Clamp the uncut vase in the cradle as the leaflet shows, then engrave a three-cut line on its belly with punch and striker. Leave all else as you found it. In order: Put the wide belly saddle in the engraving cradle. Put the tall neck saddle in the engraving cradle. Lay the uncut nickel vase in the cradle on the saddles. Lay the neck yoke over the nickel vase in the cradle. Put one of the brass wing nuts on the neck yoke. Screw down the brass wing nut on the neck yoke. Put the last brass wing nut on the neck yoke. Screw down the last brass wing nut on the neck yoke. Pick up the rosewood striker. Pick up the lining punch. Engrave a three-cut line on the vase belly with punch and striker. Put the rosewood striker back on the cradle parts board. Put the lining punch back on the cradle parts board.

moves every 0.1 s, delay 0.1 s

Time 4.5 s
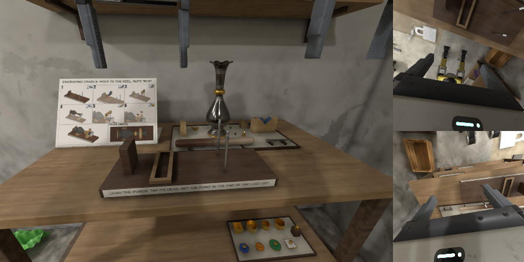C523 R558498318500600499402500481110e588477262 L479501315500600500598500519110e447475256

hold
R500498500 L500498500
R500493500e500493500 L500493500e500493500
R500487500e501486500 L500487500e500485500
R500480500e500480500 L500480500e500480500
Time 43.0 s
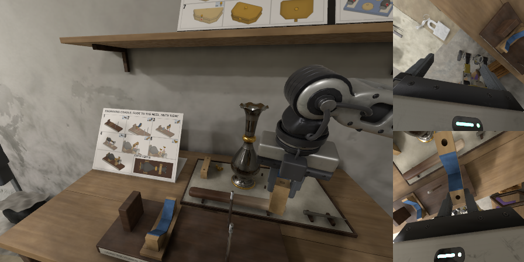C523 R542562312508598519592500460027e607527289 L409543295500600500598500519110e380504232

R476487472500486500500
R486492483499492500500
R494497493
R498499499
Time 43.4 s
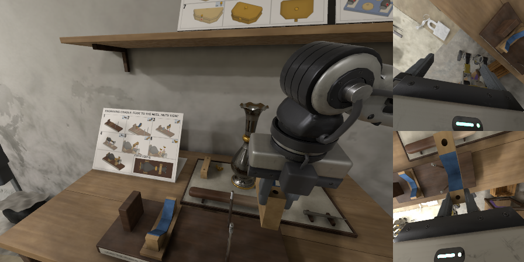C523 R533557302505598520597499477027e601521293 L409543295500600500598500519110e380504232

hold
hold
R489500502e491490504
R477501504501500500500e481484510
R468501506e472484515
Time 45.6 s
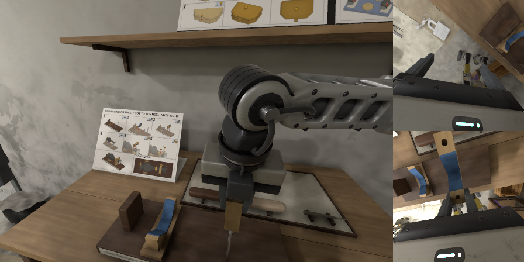C523 R517563305505598520597500477027e585517302 L409543295500600500598500519110e380504232

R500503500
R500501500
hold
hold
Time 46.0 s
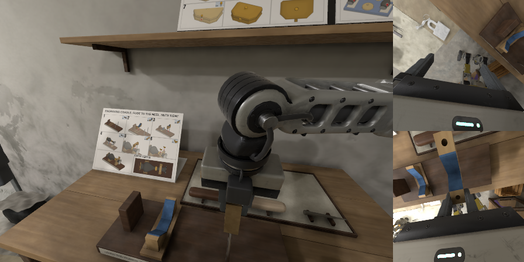C523 R517565305505598520597500477027e585517302 L409543295500600500598500519110e380504232

R500512500
R500525500
R500534500
R500537500
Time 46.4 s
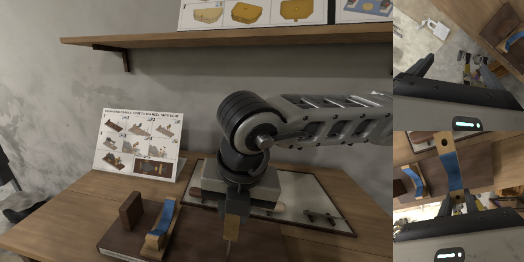C523 R517572305505598520597500477027e585520303 L409543295500600500598500519110e380504232

R500538500
R500537500
R500532500
R500527500
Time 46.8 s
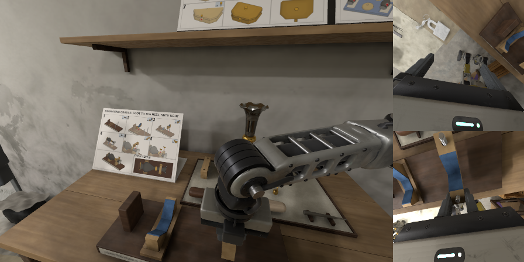C523 R517588305505598520597500477027e585529305 L409543295500600500598500519110e380504232

R500519500e500506501
R499512499
hold
R500501500
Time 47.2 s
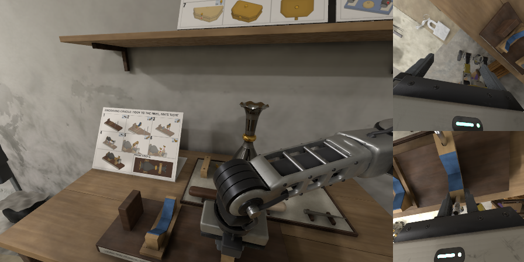C523 R517594305505598521597500477027e585532306 L409542295500600500598500519110e380504232

hold
hold
R500500500
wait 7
R500500500500500500516
hold
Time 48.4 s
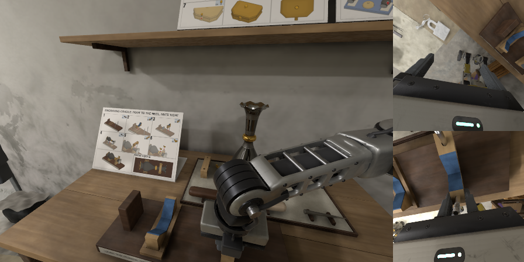C523 R517594305505598520597500477027e585532306 L409542295500600500598500519110e380504232

hold
hold
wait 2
R499488499
R499474498
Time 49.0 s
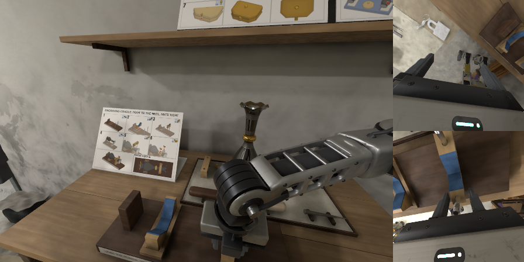C523 R517594305505598520597500477043e585531306 L409542295500600500598500519110e380504232

R500457498500499500500
R502446500501498500500
R506440507506494499500
R511440515510489498528e514472484
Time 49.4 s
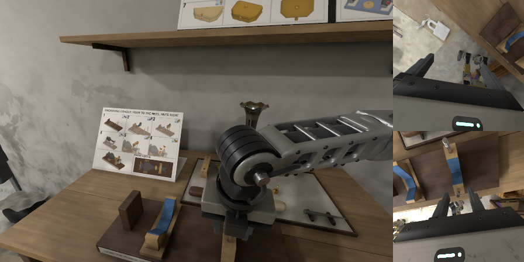C523 R517578304504598521598500478043e586524304 L409542295500600500598500519110e380504232

R517442523514485498500e521479480
R521444529517483499500e528488477
R524449536518481500500e533499475
R526455540519480501500e537509472
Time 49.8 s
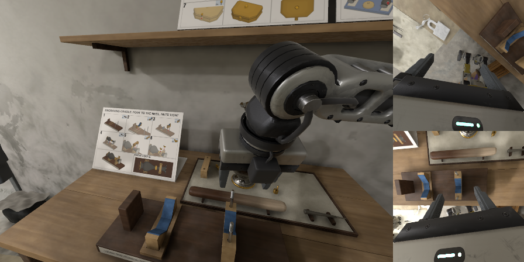C523 R524553313500592540600501499071e595515296 L409542295500600500598500519110e380504232

R530464544520479503500
R533472548521478505500
R535483550521478507500
R535493550521477508500
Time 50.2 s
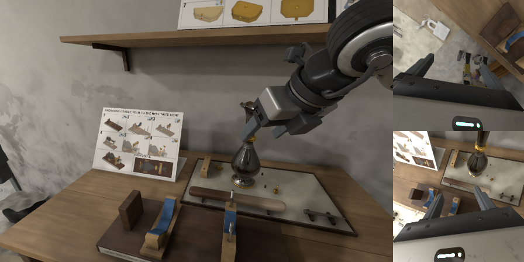C523 R536536332480576561595502530071e612523282 L409542295500600500598500519110e380504232

R533503548520478509500
R532510545518479511500
R526517537515482510500
R521521528512485510500
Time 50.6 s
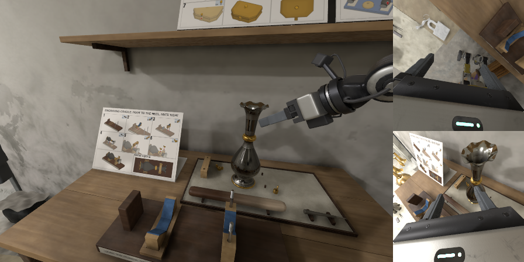C523 R550536352449553568580501559071e623535265 L409542295500600500598500519110e380504232

R516523523510487509500
R515526521509488509500
R513531519508488508500
R513533517508488508500
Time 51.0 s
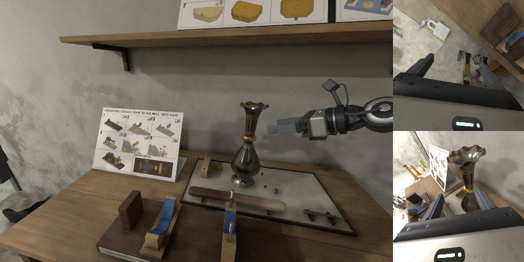C523 R559546363430534562567501575071e624538263 L409542295500600500598500519110e380504232

R512537518507488509500
R512541520507488510500
R504533519506490508500
R492519515504495505500
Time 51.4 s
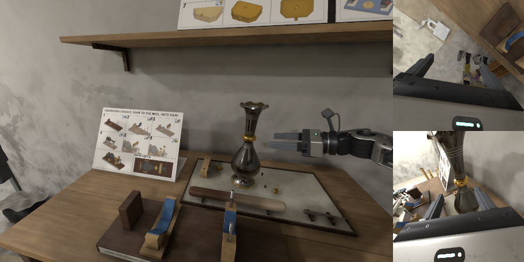C523 R564562371416518551552501585071e620544272 L409542295500600500598500519110e380504232

R489507509502498502500
R494502503
R499500501
hold
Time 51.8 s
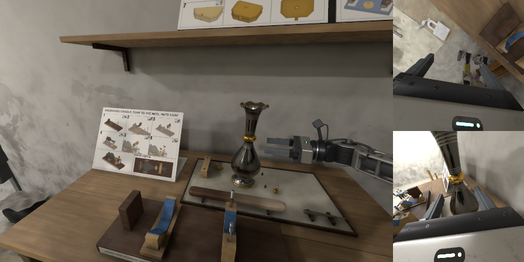C523 R562568375413512547547500588071e616548279 L409542295500600500598500519110e380504232

hold
R491500505
R481500510
R475501514
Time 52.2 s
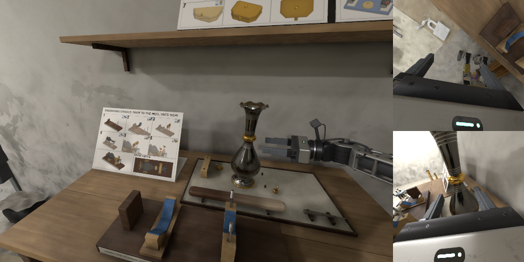C523 R558568377413512547547500588071e614549281 L409542295500600500598500519110e380504232

R474502514
R475503513
R477503512
R479502512
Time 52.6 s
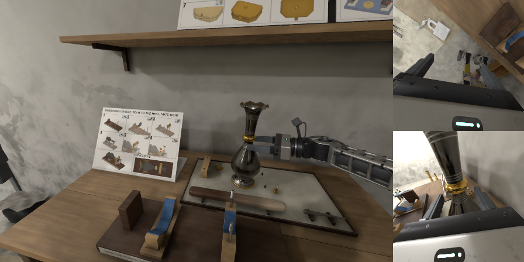C523 R548569382413512547547500588071e610550286 L409542295500600500598500519110e380504232

R482502509
R490502505
hold
R500500500
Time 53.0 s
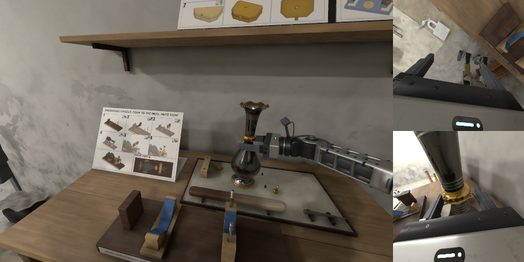C523 R542569386413512547548500588071e606552290 L409542295500600500598500519110e380504232

R500499500500500500460
R500500500500500500460
R500500500500500500460
R500500500500500500490
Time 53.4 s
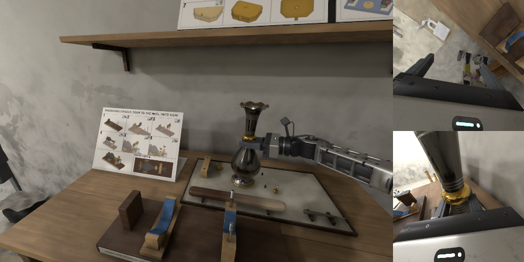C523 R542569386413512547548500588037e606552290 L409542295500600500598500519110e380504232

R500500500500500500490
R500500500500500500490
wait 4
R500487500
R500473498500499500500
R497459489498494499500e505477499
R494459476496486496500
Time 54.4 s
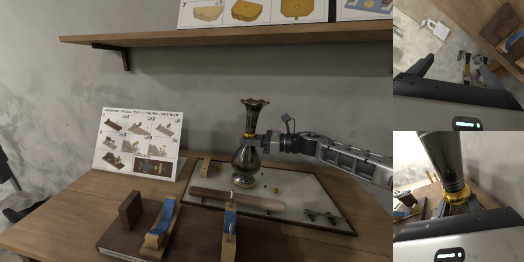C523 R542565385412513547547500588037e606550290 L409542295500600500598500519110e380504231

R492471464495480493500
R490486457494476491500
R490495455494473490500
R491496456495472489500
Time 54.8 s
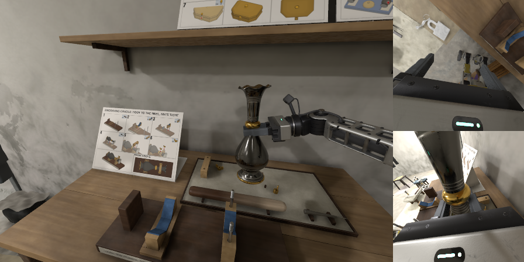C523 R539553372405524521522505597037e607541290 L409542295500600500598500519110e380504232

R492497458497472489500
R493497459497472488500
R494497461498472488500e484487512
R495497462500472488500e484484511
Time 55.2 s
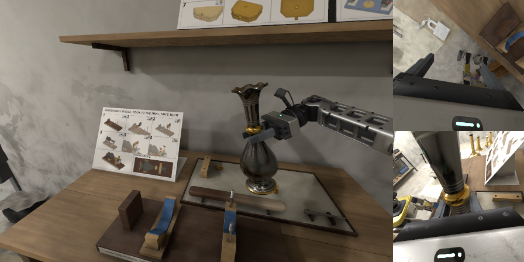C523 R536552354410540480483511598037e602536295 L409542295500600500598500519110e380504232

R497497464501472488500
R498497465502473487500
R498497467504472488500
R498498467505472489500
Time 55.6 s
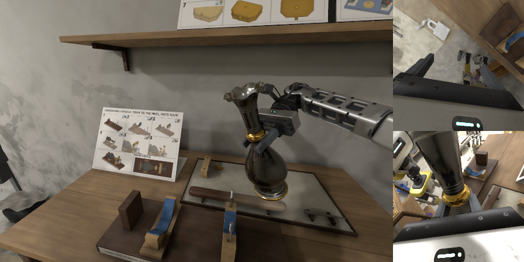C523 R535551338434555449449517584037e596530299 L409542295500600500598500519110e380504231

R498497469505472489500e486484505
R499497471506473489500e486471502
R500497472508473490500e486462498
R500496473509473491500e487462494
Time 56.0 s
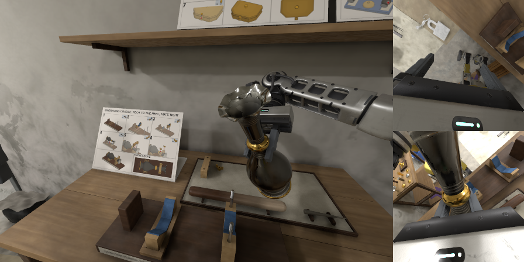C523 R534551325468568434422521559037e590523301 L409542295500600500598500519110e380504231

R500496474510473491500e487468494
R499496475511473492500e489475495
R498496476511473494500e489475493
R496496478511473495500e488474491
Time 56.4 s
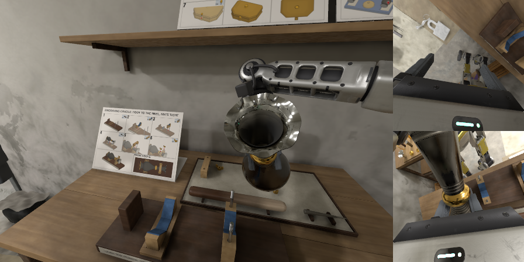C523 R534550313504579439407526527037e585509299 L409542295500600500598500519110e380504232

R492496480512474496500e486472490
R488496482513474497500e484472489
R483496486513474498500e480475491
R478497492513474500500e476475490
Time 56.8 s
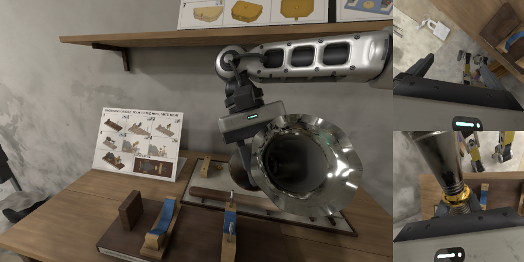C523 R531549304530587460405529493037e579498295 L409542295500600500598500519110e380504232

R473497499513474502500e475478491
R471498504513474502500e476486495
R470499509513474504500e479492499
R470501513512473505500e484496500
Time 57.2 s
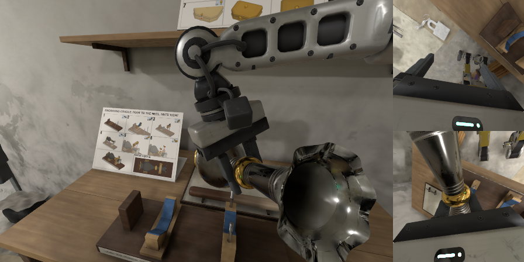C523 R520548303538592491414532461037e569490292 L409542295500600500598500519110e380504232

R470505515511473507500e488499502
R471510516511474508500e493503504
R476517518511474509500e502508507
R482524519509474510500e511514509
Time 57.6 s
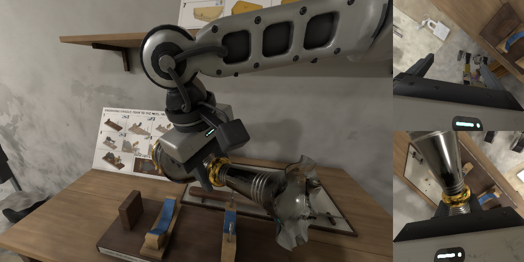C523 R507551309528594520432534435037e563489293 L409542295500600500598500519110e380504232

R489528520508474511500e522519510
R495532519507475511500e530524510
R499535518506475512500e535529509
R500536517504476512500e536532507
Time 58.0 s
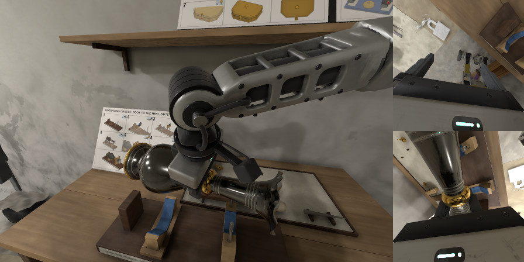C523 R502563318503593537458534416037e571497298 L409542295500600500598500519110e380504232

R500532511503482510500e527528505
R500526505502490506500e515521504
R499514501501496503500e507511502
R500504500e503504500
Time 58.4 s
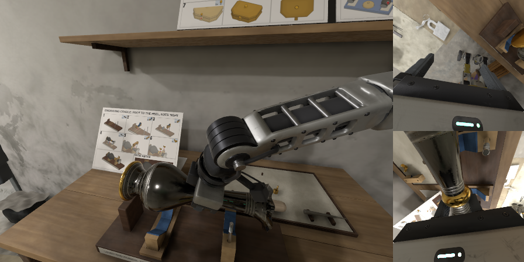C523 R501578323481590539478535409037e581509301 L409542295500600500598500519110e380504231

Re503500499
hold
R500498500500500502500
hold
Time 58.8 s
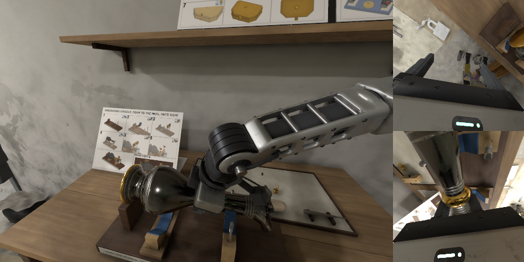C523 R501579323480590539479534409037e582510301 L409542295500600500598500519110e380504232

hold
hold
R500509500
R499520500500501501500
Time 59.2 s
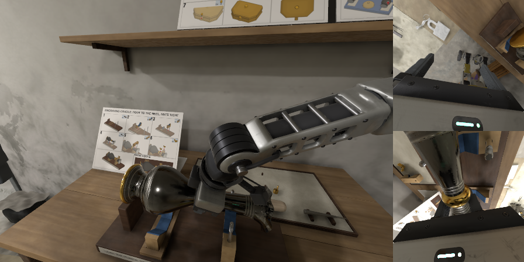C523 R502579323480590538479534408037e582510301 L409542295500600500598500519110e380504232

R499526500500501500500
R499525501500501500500
R499520500
R498514500
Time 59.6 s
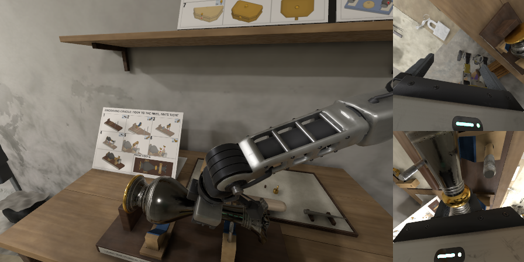C523 R501589323481590538477534409037e579515304 L409542295500600500598500519110e380504232

R497507500
R497504500
R496501500
R496500501
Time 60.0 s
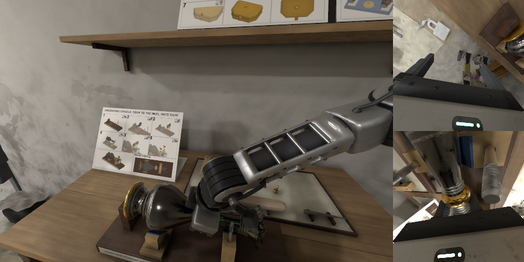C523 R500594323481590538477534409037e577517306 L409542295500600500598500519110e380504232

R496499501
R496500501
hold
R496500501
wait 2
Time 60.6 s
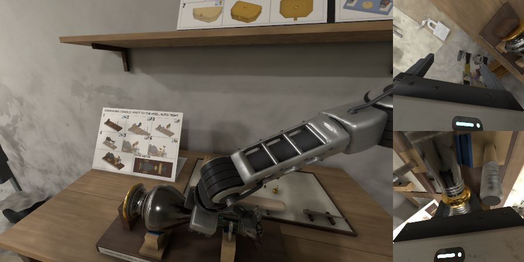C523 R500595324481591538477534409037e576518306 L409542295500600500598500519110e380504232

hold
R499499500
hold
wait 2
R500498500
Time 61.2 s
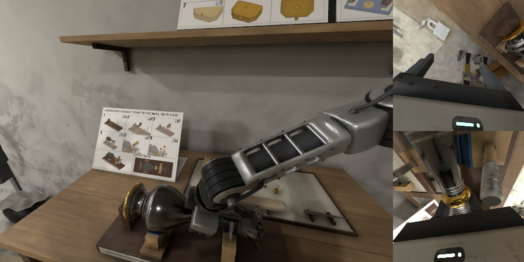C523 R500595323481591538477534409037e577518306 L409542295500600500598500519110e380504232

hold
hold
hold
R500500500500500500527
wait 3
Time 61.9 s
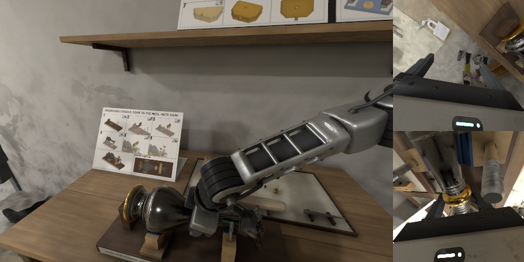C523 R500595324482591538477534409064e576518306 L409542295500600500598500519110e380504232

hold
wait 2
R500498499
R499488498
R498476497500501500500
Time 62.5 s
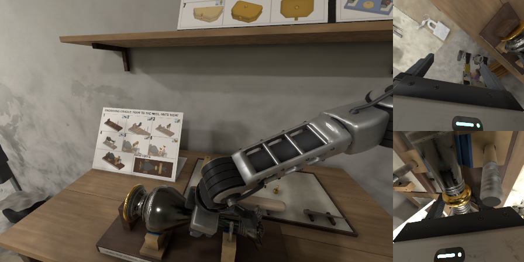C523 R500595323481591538477534409064e577518306 L409542295500600500598500519110e380504232

R501464497499506499500
R504457500499514498500
R505461507497526497500
R505470514495536496480e474478497
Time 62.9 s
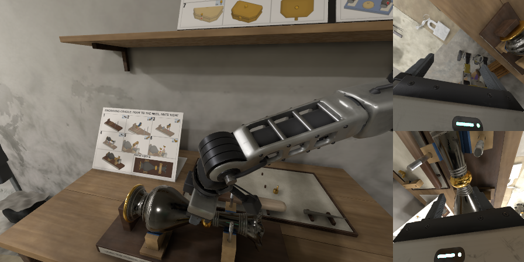C523 R500580323486591539469533411064e577510303 L409542295500600500598500519110e380504232

R504478519494541496500
R503482519494542497500
R503485519494542498500
R503488519494541499500
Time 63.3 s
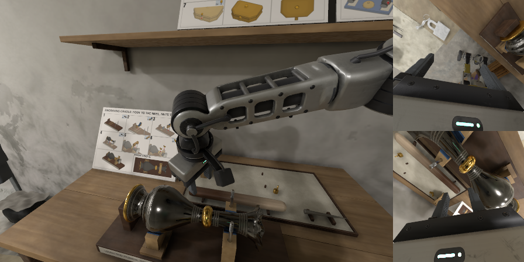C523 R502569330512594532426530440044e566503303 L409542295500600500598500519110e380504232

R502492518493541500500
R501494518494541502500e479504504
R501498519494541503500e481506504
R501501519495541503500
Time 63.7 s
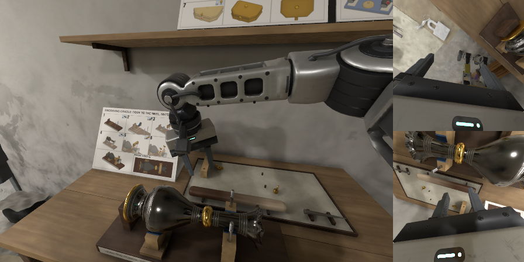C523 R503566337525596510404526491044e555504305 L409542295500600500598500519110e380504232

R500505518495541504500
R499507518496541505500
R500509518497541506500
R499510517498541506500
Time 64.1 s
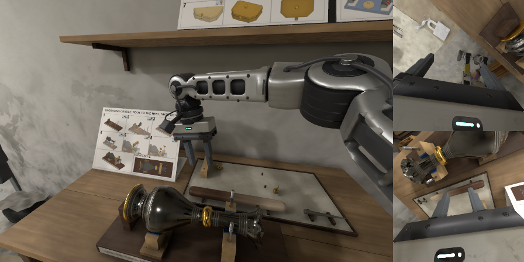C523 R503567345519597488415522548044e549510307 L409542295500600500598500519110e380504232

R499511517499541507500
R498511518500541507500
R498511519501541507500
R498511519501541507500e514503501
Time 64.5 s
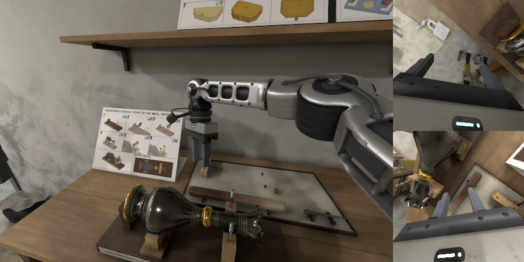C523 R503572353499598480456517588044e551516310 L409542295500600500598500519110e380504232

R499511520502541507500
R500511521504541506500
R500512522505541505500
R501511523505542505500
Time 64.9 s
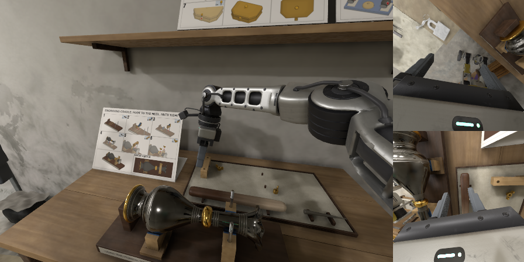C523 R502577361479597490514513598044e558518310 L409542295500600500598500519110e380504232

R501511524506542505500
R503512524506541503500
R503512524506541502500
R504513525507542501500e493502501
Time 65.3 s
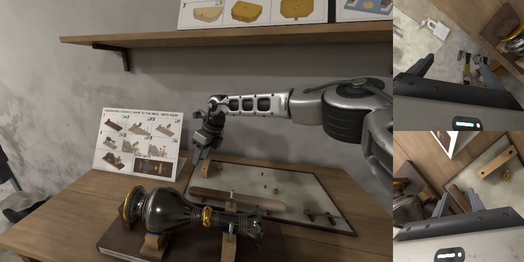C523 R503582371475596513568508573044e562516309 L409542295500600500598500519110e380504232

R505513527507542500500e488510504
R506515527507542499500e481514505
R506517527507541498500e472517505
R507520525506539498500e468525505
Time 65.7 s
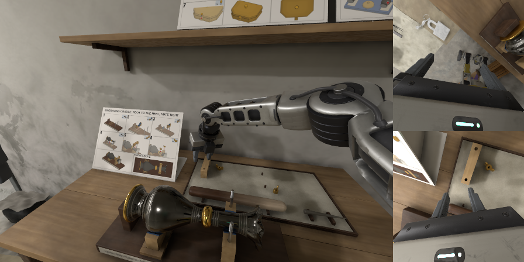C523 R505588383490593535598503521044e556519311 L409542295500600500598500519110e380504232

R506521518504528498500e472526504
R504520510502516498500
R502512504502508499500
R501505501
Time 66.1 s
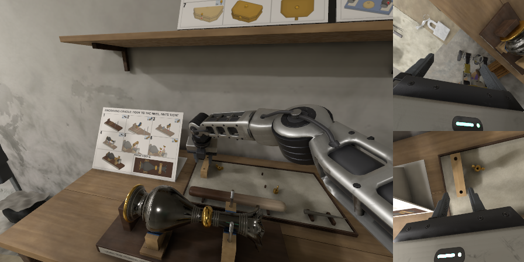C523 R507596391509591541598500479044e545529312 L409542295500600500598500519110e380504232

R500501500500500500500
hold
hold
hold
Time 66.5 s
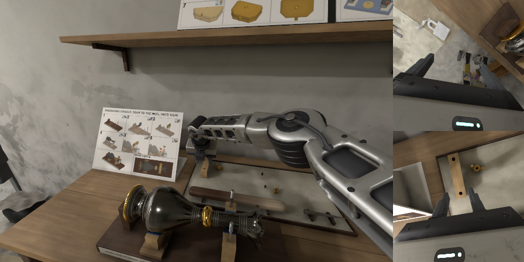C523 R507597391510591541597500477044e544530312 L409542295500600500598500519110e380504232

hold
R501508500
R502517500
R502523501
R502523502
